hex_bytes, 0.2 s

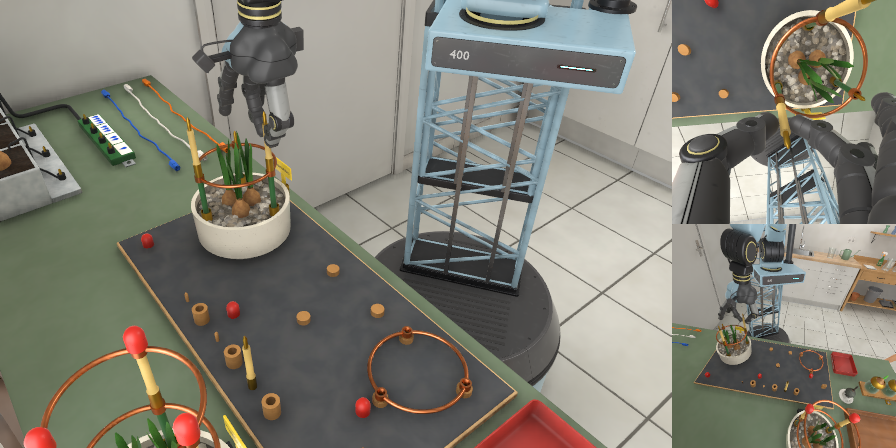R -114 439 799, -4 100 7, -52 -8 85, 10, tips 0 -18 176, 30 96 176, 0 16 178, -30 95 176. Camera 684, -1 62 78, 100 1 0

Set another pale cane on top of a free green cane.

8038027D0800800800CBD8007AC8018008A07A380084E7F38008967AF
